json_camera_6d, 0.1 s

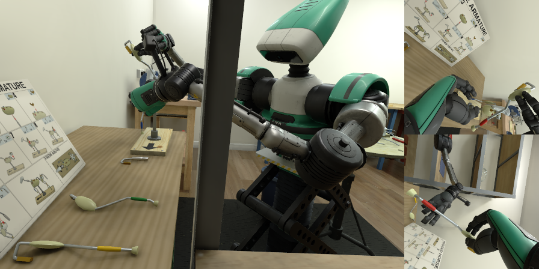R -186 -240 743, -62 48 -62, 65 -13 -75, 8, tips 15 37 124, 24 60 125, 6 60 125, -10 43 56, -22 42 51. L -157 -126 727, -10 -28 95, 86 -51 -6, 22, tips 15 -28 124, 24 -65 126, 6 -65 125, -10 -40 66, -21 -39 60. Base. Camera 1190, 7 -96 -26
{"right": {"position": [-0.186, -0.240, 0.743], "rotation": [0.441, 0.866, 0.235, 0.648, -0.126, -0.751], "gripper": 0.008, "thumb": [0.015, 0.037, 0.124], "index": [0.024, 0.060, 0.125], "middle": [0.006, 0.060, 0.125], "ring": [-0.010, 0.043, 0.056], "little": [-0.022, 0.042, 0.051]}, "left": {"position": [-0.157, -0.126, 0.727], "rotation": [-0.505, -0.811, -0.296, 0.857, -0.512, -0.061], "gripper": 0.022, "thumb": [0.015, -0.028, 0.124], "index": [0.024, -0.065, 0.126], "middle": [0.006, -0.065, 0.125], "ring": [-0.010, -0.040, 0.066], "little": [-0.021, -0.039, 0.060]}, "base": [0.000, 0.000, 0.000]}

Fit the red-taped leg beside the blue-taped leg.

{"right": {"position": [-0.186, -0.240, 0.743], "rotation": [0.441, 0.866, 0.235, 0.648, -0.126, -0.751], "gripper": 0.000, "thumb": [0.016, 0.049, 0.120], "index": [0.023, 0.054, 0.123], "middle": [0.006, 0.054, 0.123], "ring": [-0.010, 0.043, 0.056], "little": [-0.022, 0.042, 0.051]}, "left": {"position": [-0.146, -0.149, 0.727], "rotation": [-0.538, -0.790, -0.294, 0.843, -0.495, -0.210], "gripper": 0.022, "thumb": [0.015, -0.028, 0.124], "index": [0.024, -0.065, 0.126], "middle": [0.006, -0.065, 0.125], "ring": [-0.010, -0.040, 0.066], "little": [-0.021, -0.039, 0.060]}, "base": [0.000, 0.000, 0.000]}
